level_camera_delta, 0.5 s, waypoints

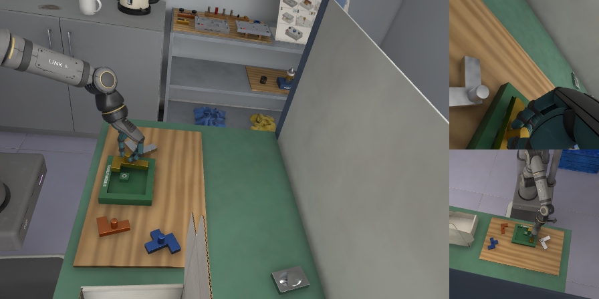R -148 674 698, -16 97 -17, 97 13 -22, 9, tips 12 27 104, 20 48 105, 4 50 105. Camera 739, 12 65 75, 98 -18 0

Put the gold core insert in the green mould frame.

R498506502501500488491t501513496i499496499m500491495
